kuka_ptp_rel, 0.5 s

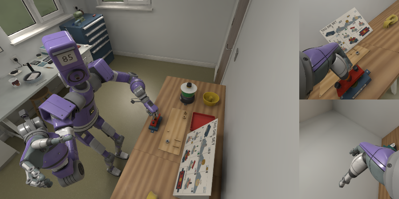R joints 82 42 23 131 22 -99 98, 410 -429 628, 97 20 16, 19 -98 8, 96, tips 15 -12 123, 21 106 124, 4 106 125, -13 107 122. L joints 49 49 -37 129 34 -67 39, 469 120 113, 17 -16 -97, -92 33 -21, 0, tips 21 -44 80, 17 -48 124, 6 -44 75, -10 -40 66. Torso joints 468. Base. Camera 728 -493 1009, -28 63 -72, 94 34 -7

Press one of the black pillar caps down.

R: PTP_REL {A1 0.19, A2 0.05, A3 -0.14, A4 -0.15, A5 -0.02, A6 0.06, A7 0.03}
L: PTP_REL {A1 -1.33, A2 -0.33, A3 -2.45, A4 -1.58, A5 -3.18, A6 2.93, A7 0.85}
